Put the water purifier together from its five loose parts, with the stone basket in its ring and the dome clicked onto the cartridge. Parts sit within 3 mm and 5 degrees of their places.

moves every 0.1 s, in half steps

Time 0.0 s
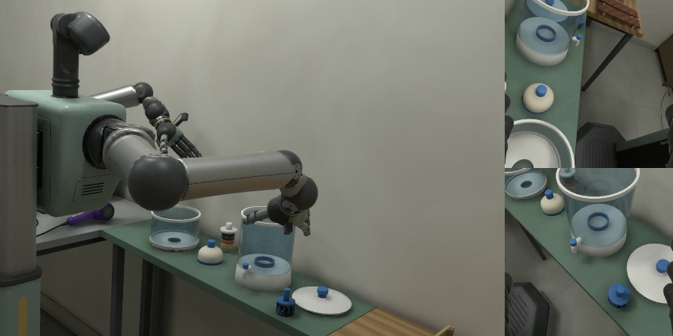C513 R526607578491555583599500511126t500425645i523574647m500574647r477574647e464562480 L452598693548551429436465432126t500576645i523426647m500426647r477426647e344575727

R497498499 L497498499
R497492499 L497494499
R498480501e503482501 L496480500e502482499
R496464500e503466501 L496464500e500464500
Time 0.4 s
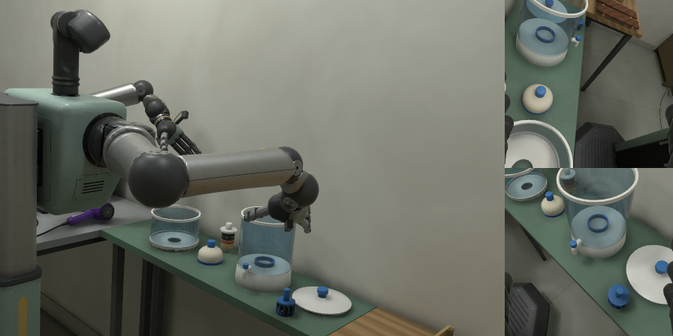C513 R526604578491555583599500511126t500425645i523574647m500574647r477574647e464560480 L452595693548551429436465432126t500576645i523426647m500426647r477426647e345573727

R496452500e503456501 L497450499e502454499
R496446500e503458501 L497448499e504456500
R497452499e503460501 L497454499e503458501
R497462499e503464501 L498464501e502464499
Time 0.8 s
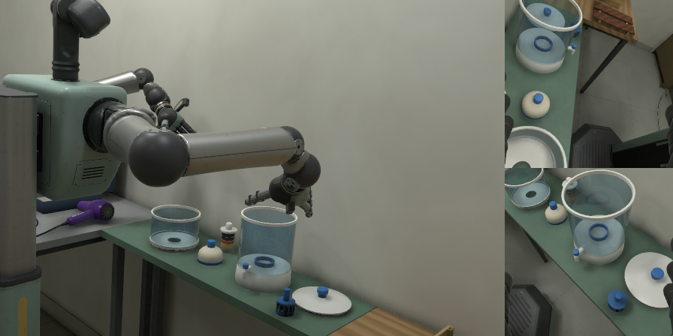C513 R526594578491556583599500511126t500425645i523574647m500574647r477574647e464551480 L452585693548551429436465432126t500576645i523426647m500426647r477426647e345564727

R498466501e503466501 L496466502e502466499
R498466501e503466501 L496466500e502468499
R496468500e503468501 L496468500e502468499
R496476500e503468501 L497478499e500470500
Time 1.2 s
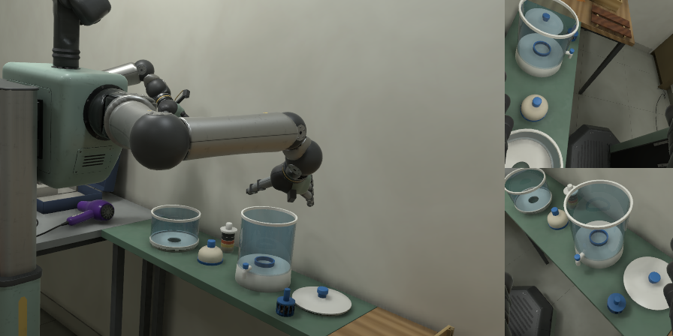C513 R526587578491555583599500511126t500425645i523574647m500574647r477574647e464544480 L452578694548551429436465432126t500576645i523426647m500426647r477426647e345557727

Re503482501 Le501484497
hold
hold
hold
hold
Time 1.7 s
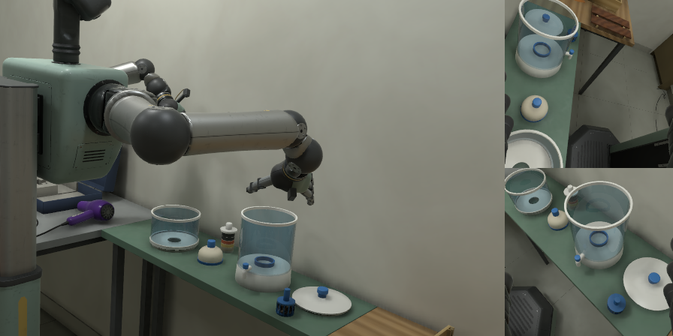C513 R526587578491555583599500511126t500425645i523574647m500574647r477574647e464541480 L452578694548551429436465432126t500576645i523426647m500426647r477426647e345555727

R511496515495500498500t500503500i500497500m500497500r500497500 L496512515504496498500t500497500i500503500m500503500r500503500
R525500533487500495500t500506500i500494500m500494500r500494500 L496530535508490499500t500493500i500507500m500507500r500507500
R534518542475502493500t500509500i500491500m500491500r500491500 L498550555512484497500t500491500i500509500m500509500r500509500
R534538544468502492500t500510500i500490500m500490500r500490500 L498564566514480496500t500490500i500510500m500510500r500510500
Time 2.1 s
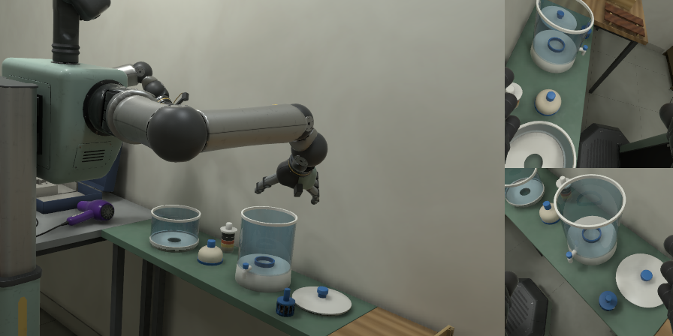C513 R531589583493564577599498510119t500431645i523567647m500567647r477567647e473540484 L452584700553554435440470426118t500569645i523433647m500433647r477433647e342556726

R526560539466502491500t500509500i500490500m500490500r500490500 L497576569516478497500t500490500i500510500m500510500r500510500
R517578530466502491500t500508499i500490499m500490499r500490499 L496584565519476498500t500492500i500510500m500510500r500510500
R510590518465504489500t500506499i500489499m500489499r500489499 L495588554520474496500t500494500i500511500m500511500r500511500
R506598513463504490500t500506500i500489500m500489500r500489500 L497596547520474496500t500494500i500511500m500511500r500511500e462532488
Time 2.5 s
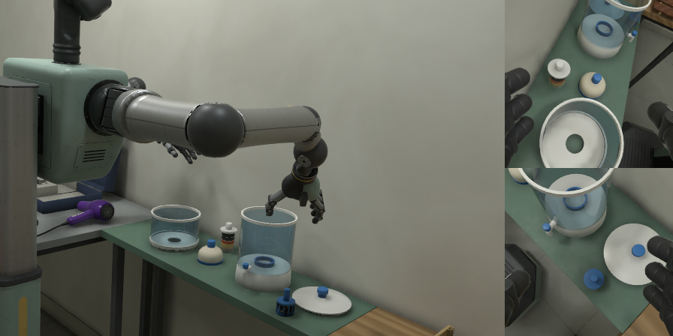C513 R536606590499582558599495510095t500441645i523554646m500554646r477554646e487539493 L453602715564560453454481413095t500559646i523446647m500446647r477446647e334562725

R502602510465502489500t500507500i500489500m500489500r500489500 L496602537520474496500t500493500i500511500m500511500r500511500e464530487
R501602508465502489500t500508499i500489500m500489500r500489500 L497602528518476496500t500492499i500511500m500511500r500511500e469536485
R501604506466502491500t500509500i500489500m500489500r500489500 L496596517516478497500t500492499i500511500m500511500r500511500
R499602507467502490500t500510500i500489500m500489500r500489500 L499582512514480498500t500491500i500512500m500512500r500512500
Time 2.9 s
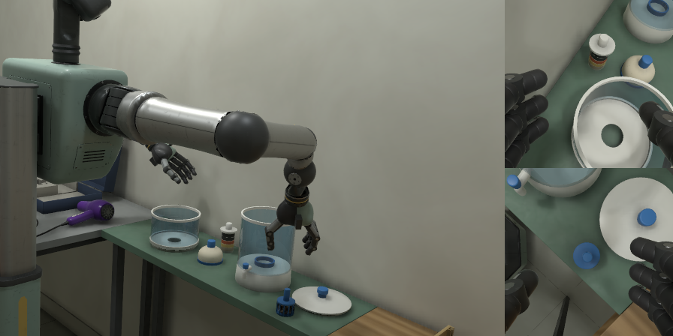C513 R537629591505594535599491510074t500448645i523540646m500540646r477540646e500544504 L453624722572564472469494405074t500551645i523459647m500459647r477459647e328570722

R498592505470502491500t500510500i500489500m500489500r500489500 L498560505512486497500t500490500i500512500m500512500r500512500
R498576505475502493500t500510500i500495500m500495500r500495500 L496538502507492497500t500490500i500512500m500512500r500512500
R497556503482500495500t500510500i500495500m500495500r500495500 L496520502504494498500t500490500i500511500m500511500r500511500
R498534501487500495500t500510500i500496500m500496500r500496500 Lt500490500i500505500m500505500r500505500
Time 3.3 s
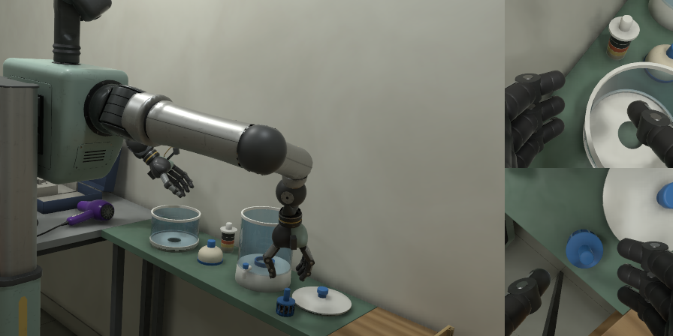C513 R538647592509598517599489511055t500459645i523531647m500531647r477531647e508551515 L453635723574564482476500403049t500541645i523473647m500473647r477473647e326574720

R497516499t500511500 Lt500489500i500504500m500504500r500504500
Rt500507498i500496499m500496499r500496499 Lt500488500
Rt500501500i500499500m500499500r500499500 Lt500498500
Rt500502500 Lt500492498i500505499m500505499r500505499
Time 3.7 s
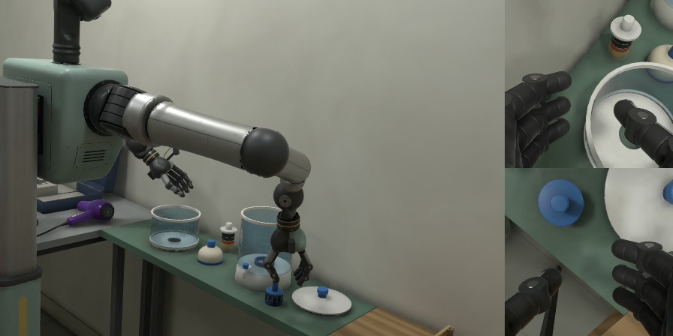C513 R538649592511599513599488511041t500468644i523527646m500527646r477527646e510552517 L453634723575564482477500403035t500530645i523477647m500477647r477477647e326574720

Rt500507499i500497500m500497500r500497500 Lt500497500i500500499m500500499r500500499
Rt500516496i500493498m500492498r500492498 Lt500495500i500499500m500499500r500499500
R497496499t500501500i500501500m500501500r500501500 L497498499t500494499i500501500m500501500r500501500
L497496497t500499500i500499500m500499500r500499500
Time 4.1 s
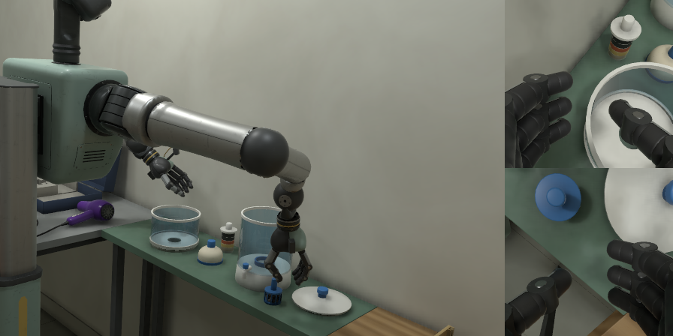C513 R538649592511599514599488511029t500477643i523524645m500523645r477523645e509552517 L453634723575564482477500403029t500525645i523478646m500478646r477478646e326574720

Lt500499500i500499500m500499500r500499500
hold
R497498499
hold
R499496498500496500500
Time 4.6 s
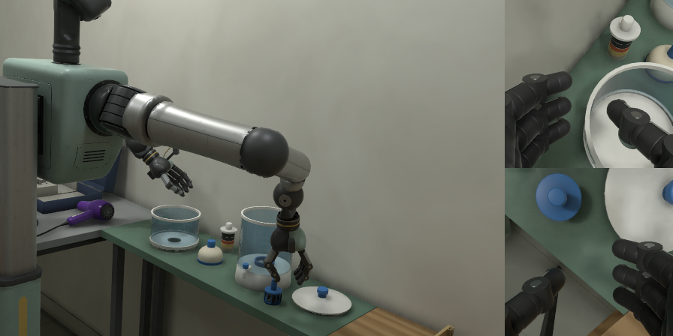C513 R538649592511599514599488512039t500471645i523528646m500528646r477528646e509552517 L453634723575564482477500403029t500525645i523477646m500477646r477477646e325574720

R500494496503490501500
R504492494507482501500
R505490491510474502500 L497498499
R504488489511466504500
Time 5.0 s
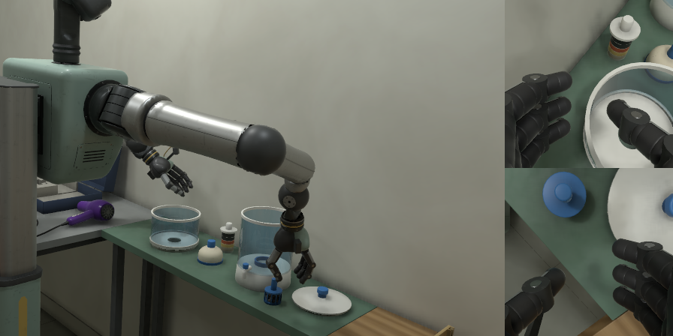C513 R539647590507598520596488527039t500471645i523528646m500528646r477528646e508551514 L453634723575564482477500403029t500524645i523477646m500477646r477477646e325574720

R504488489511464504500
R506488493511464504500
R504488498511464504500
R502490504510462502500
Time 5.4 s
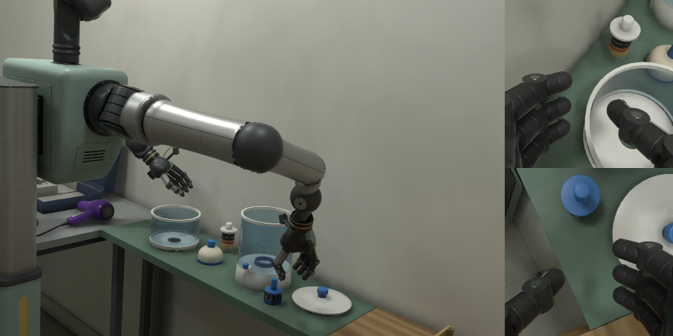C513 R540645590497596528585488551039t500471645i523528646m500528646r477528646e506549512 L453634723575564482477500403029t500524645i523477646m500477646r477477646e325574720

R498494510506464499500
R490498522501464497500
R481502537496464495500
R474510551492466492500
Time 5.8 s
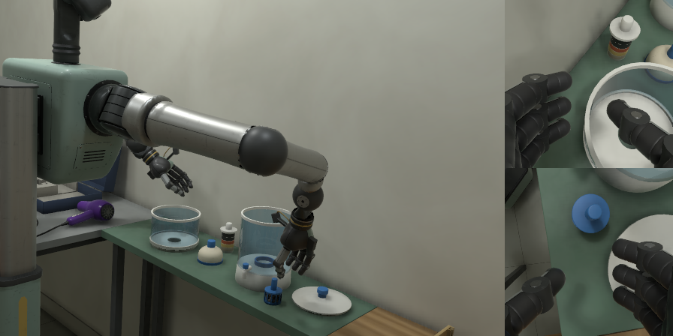C513 R538645596492596526567486573039t500471645i523528646m500528646r477528646e509551516 L453634723575564482477500403029t500524645i523477646m500477646r477477646e325574720

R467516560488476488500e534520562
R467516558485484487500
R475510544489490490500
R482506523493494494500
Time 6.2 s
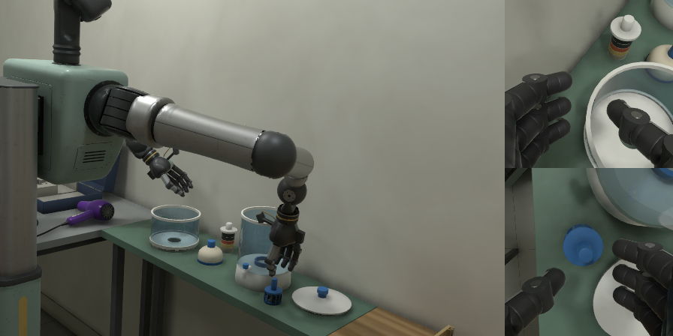C513 R532649607496598517558488581039t500471645i523528646m500528646r477528646e514555528 L453634723575564482477500403029t500524645i523477646m500477646r477477646e325574720

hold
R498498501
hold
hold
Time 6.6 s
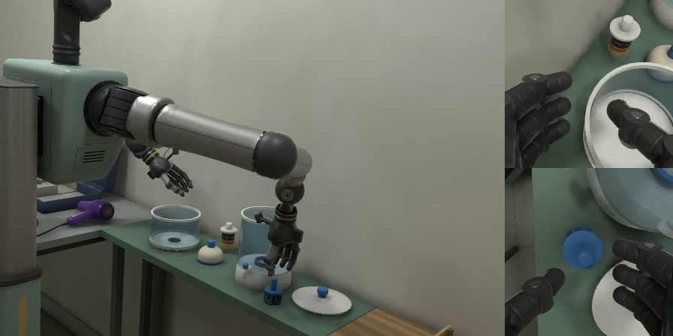C513 R532649607497599517557488581039t500471645i523528646m500528646r477528646e515556529 L453634723575564482477500403029t500524645i523477646m500477646r477477646e325574720

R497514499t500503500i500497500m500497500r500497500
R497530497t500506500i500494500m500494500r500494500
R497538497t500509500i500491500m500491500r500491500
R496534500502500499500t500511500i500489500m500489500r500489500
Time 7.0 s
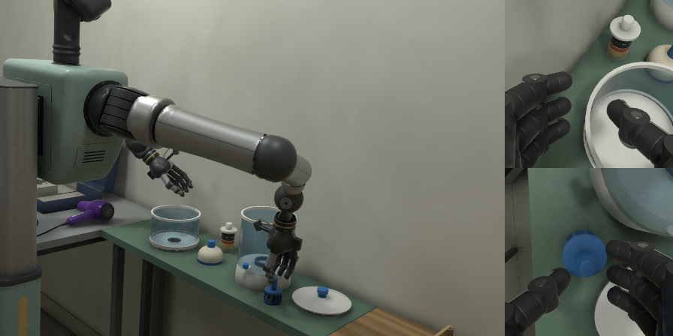C513 R531656607497599517557488581026t500477645i523521646m500521646r477521646e515557530 L453634723575564482477500403029t500524645i523477646m500477646r477477646e325574720

R494528501t500511500i500489500m500489500r500489500
R494518501t500502500i500499500m500499500r500499500
R496508500t500504498i500499499m500498499r500499499
Rt500507497i500498499m500497498r500498499
